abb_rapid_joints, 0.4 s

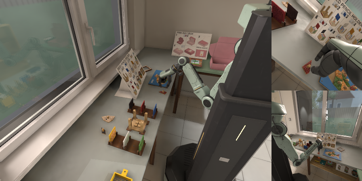R joints -48 8 120 25 -98 -34, 316 407 69, 1 0 -100, -3 100 0, 12, tips 20 34 149, 20 78 151, 8 52 89, -13 48 80. Torso joints 553. Base. Camera -742 339 779, 78 23 -59, 27 -96 -2
MoveAbsJ [-47.8,7.5,120.3,24.7,-98.2,-33.9], vmax, fine, tool0;
g_MoveTo 11.7;
Set_thumb [19.7,34.4,148.7];
Set_index [20.4,78.4,150.5];
Set_middle [8.0,52.0,89.1];
Set_ring [-13.4,48.4,79.5];
Set_torso [552.9];
Set_base [0.0,0.0,0.0];

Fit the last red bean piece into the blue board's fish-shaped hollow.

MoveAbsJ [-47.4,5.3,116.6,26.4,-94.5,-39.2], vmax, fine, tool0;
Set_thumb [19.5,34.4,148.8];
Set_index [20.3,78.1,150.5];
Set_middle [7.9,52.2,89.0];
Set_ring [-13.4,48.4,79.6];
Set_base [-0.1,0.0,0.0];
